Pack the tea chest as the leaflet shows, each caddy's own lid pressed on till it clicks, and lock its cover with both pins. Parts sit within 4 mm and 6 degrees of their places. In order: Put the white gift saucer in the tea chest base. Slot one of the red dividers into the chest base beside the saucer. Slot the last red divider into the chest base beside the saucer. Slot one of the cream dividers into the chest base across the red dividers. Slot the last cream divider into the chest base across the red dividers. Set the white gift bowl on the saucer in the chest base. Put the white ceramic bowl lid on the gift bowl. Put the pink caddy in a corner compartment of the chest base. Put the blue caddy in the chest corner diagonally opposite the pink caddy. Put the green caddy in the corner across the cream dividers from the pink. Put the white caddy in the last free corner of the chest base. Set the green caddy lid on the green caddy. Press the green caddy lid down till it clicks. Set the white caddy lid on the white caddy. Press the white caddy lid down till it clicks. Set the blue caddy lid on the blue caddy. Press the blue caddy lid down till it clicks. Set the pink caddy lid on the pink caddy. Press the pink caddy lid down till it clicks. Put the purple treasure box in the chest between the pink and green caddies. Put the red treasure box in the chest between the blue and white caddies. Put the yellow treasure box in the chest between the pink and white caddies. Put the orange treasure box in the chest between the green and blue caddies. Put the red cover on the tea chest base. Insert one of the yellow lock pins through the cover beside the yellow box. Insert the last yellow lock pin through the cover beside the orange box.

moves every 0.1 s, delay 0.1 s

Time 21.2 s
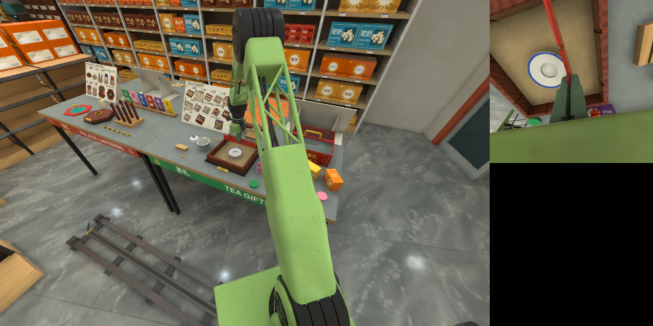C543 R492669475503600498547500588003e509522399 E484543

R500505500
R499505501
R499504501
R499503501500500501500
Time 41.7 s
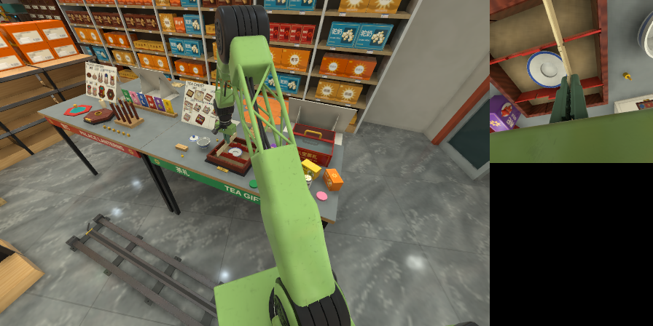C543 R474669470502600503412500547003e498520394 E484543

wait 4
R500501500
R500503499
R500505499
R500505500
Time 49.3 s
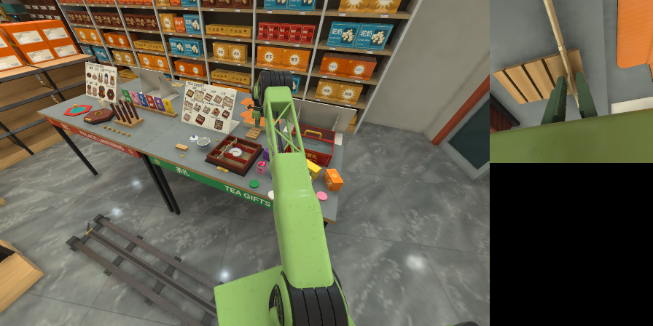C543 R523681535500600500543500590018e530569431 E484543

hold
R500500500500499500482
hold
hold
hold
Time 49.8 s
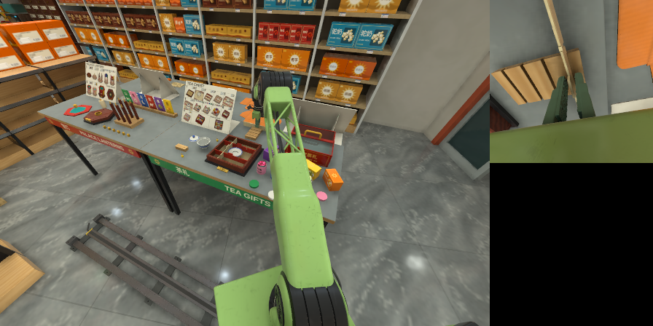C543 R523681536500600500543500591004e530569431 E484543

hold
hold
hold
hold
R500491500
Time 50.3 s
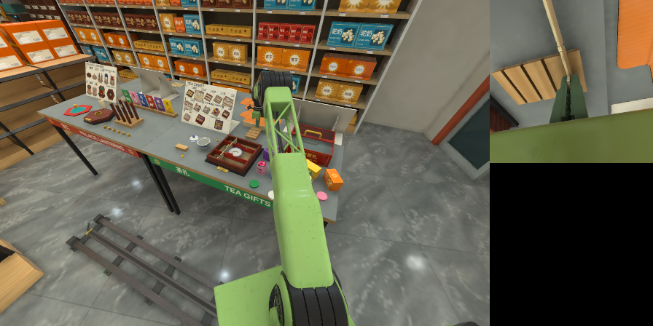C543 R523681536500600500543500591003e530569431 E484543

R500481499
R499472496500494500500
R497471491500487500500
R493479479499482500500
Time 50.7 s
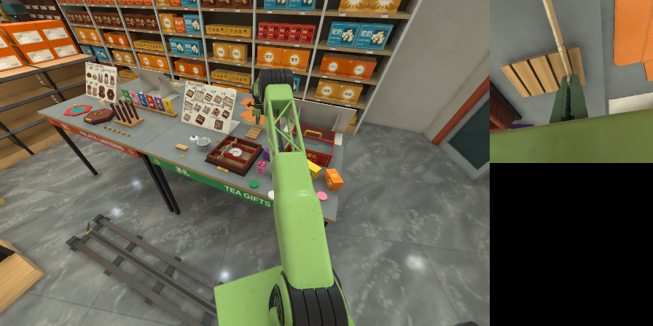C543 R523673534500600500537500593003e529562428 E484543

R489489467499481500500
R487495462500481499500
R487495461500481499500
R487495462499481500500
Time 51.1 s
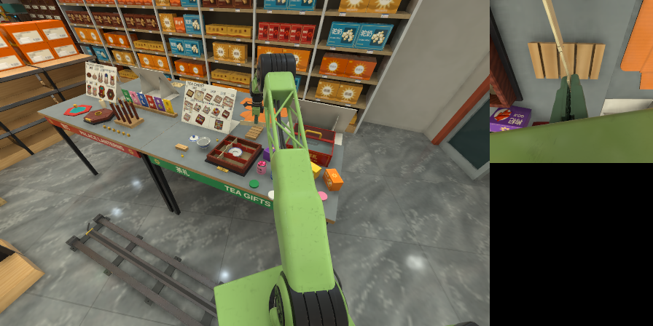C543 R518668521501600500510499600003e526546419 E484543

R487495462499481500500
R487495462500481500500
R487495461500481499500
R488496462499481499500
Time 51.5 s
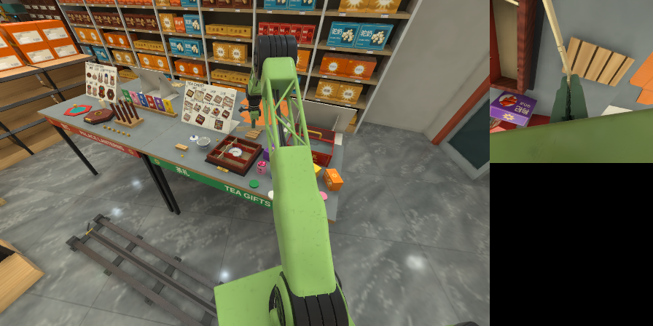C543 R513666504501600501481499598003e523533410 E484543

R487495462499482500500
R487495462500482500500
R487495462500481500500
R487496462500481500500
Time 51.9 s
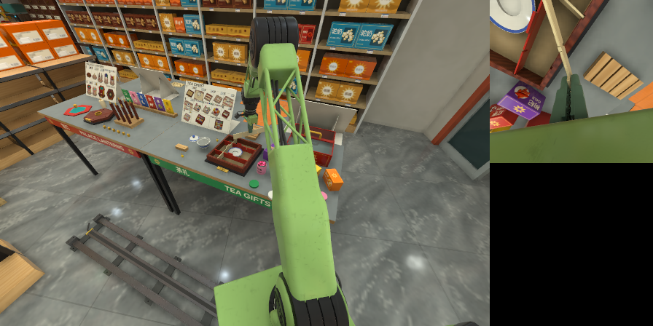C543 R507664488502600501455500589003e519523401 E484543

R487496462499481499500
R487494461500481499500
R487496462500481500500
R487496462500481500500
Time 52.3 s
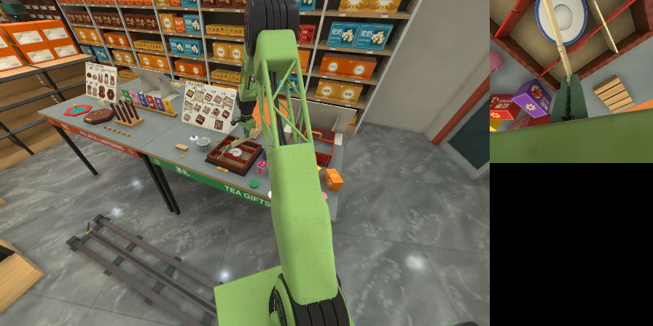C543 R502663472502600502432500573003e515514392 E484543

R488497464499482500500
R491505473500483500500
R494515485500485500500
R497518494500490500500
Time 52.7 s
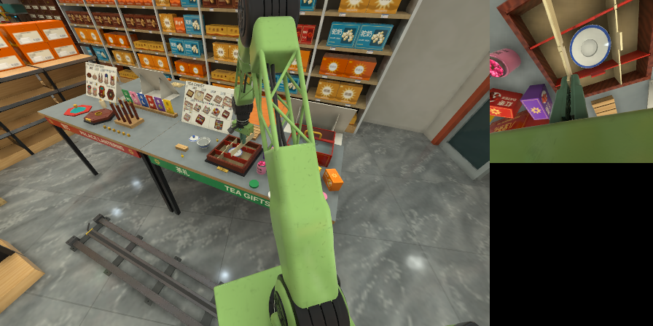C543 R497664459501600503415500553003e512510388 E484543

R499514498
R501507500500499500500
hold
R500500500
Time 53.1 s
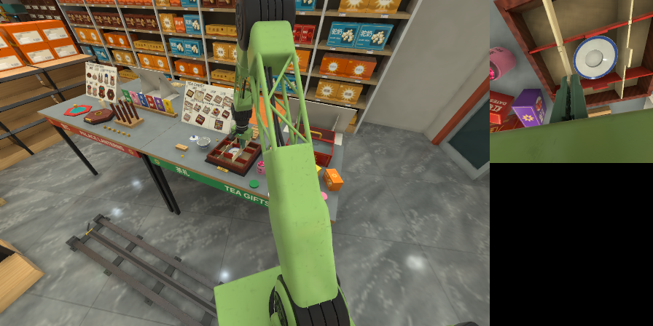C543 R497669457501600503412500547003e512512389 E484543

hold
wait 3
R500501500
R501503500500499500500
R501505500
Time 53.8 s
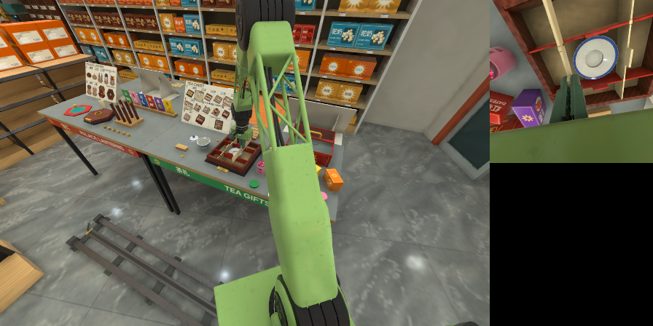C543 R497669458501600503412500547003e512512390 E484543

R501506500
R500505500
R499503499
R499502499
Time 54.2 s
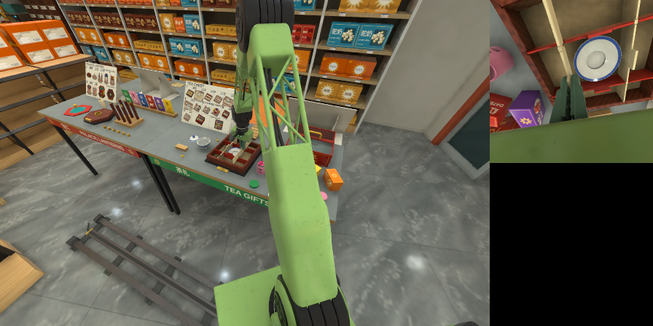C543 R497671457501600503411500546003e511513391 E484543

R500504499498500501500
R500505500
R500506500498500501500
R500505500
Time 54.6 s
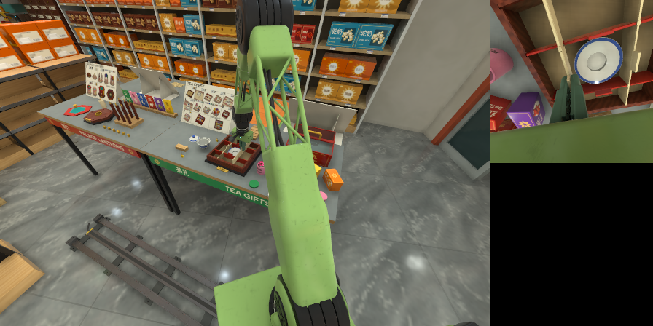C543 R497673457500600501411500546003e512515393 E484543

R501507501
R500506500
R500506500
R500506500
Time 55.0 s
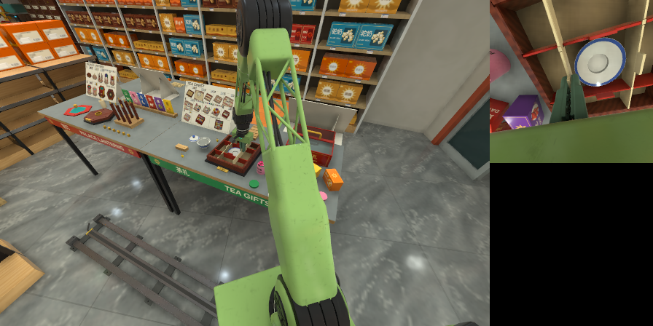C543 R497675457500600500411500546003e512517394 E484543

R500506500
R500505500
R500505500
R500505500
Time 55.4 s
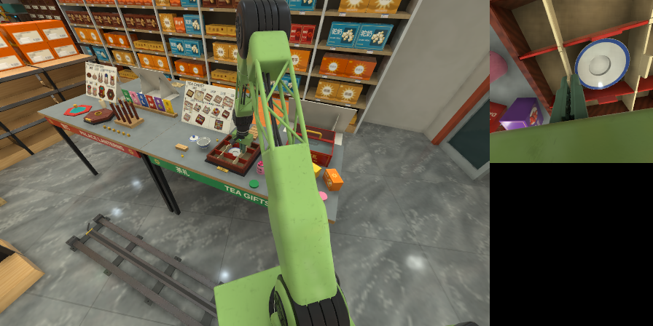C543 R497678457500600500411500546003e511518396 E484543

R500505500
R500505500
R500504500
R500503500
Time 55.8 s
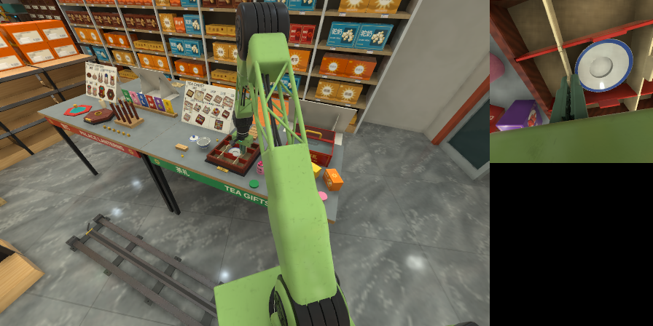C543 R497680457500600500411500546003e511519397 E484543

hold
hold
R500501500500500500510
R500500500500500500508
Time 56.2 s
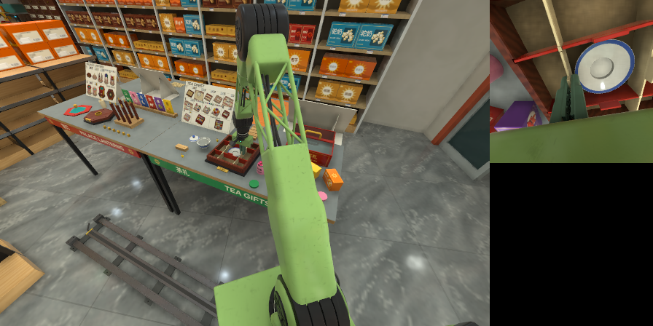C543 R497680457500600500411500546003e511520397 E484543

hold
hold
hold
hold
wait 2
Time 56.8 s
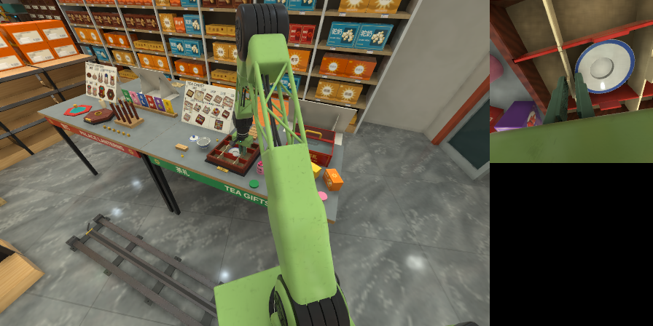C543 R497680457500600500411500546014e511519397 E484543

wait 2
R500492500
R500482500
R499466500500503500500
R495458502500507500540
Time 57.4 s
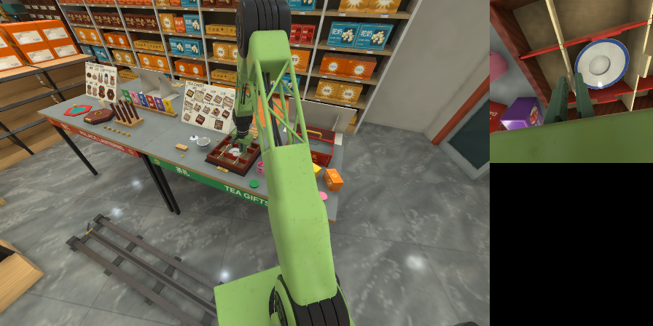C543 R497673457500600500412500548014e512515392 E484543

R480467508500511500540
R464485515500513500540
R453499520500513500540
R451501520500513500540
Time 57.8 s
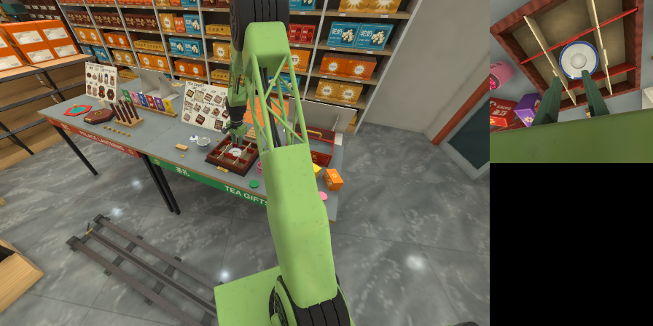C543 R484664463500600500422500562050e505514390 E484543

R451502520500513500540
R451503520500513500538
R451503520500513500500
R451503520500513501500
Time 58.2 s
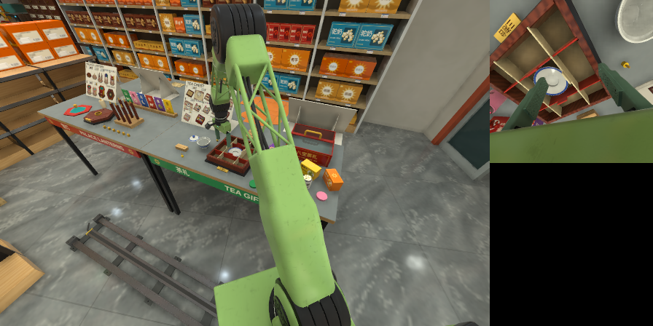C543 R460665472501600500437501578102e493522393 E484543

R452503521500513501500
R453502520501513500500
R456502518501512500500
R462502515500510500500
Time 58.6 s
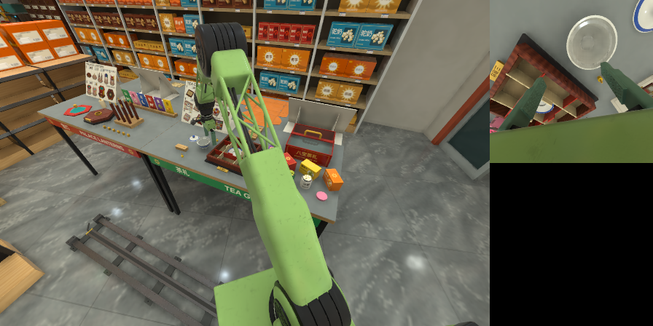C543 R443666479501600500451500587102e481531397 E484543

R473501511500507501500
R483501507501504501500
R493499503
R498500502500501500500
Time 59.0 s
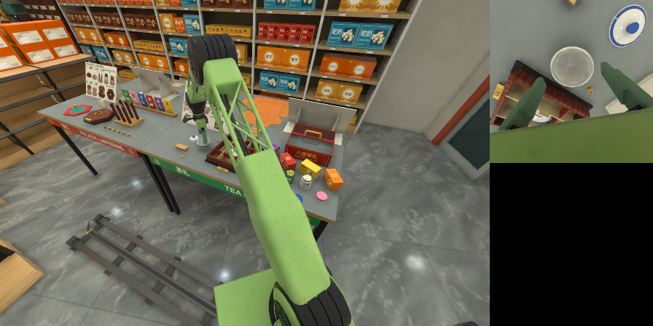C543 R435666483500600500458500591102e477536398 E484543

hold
hold
hold
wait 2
R500506499
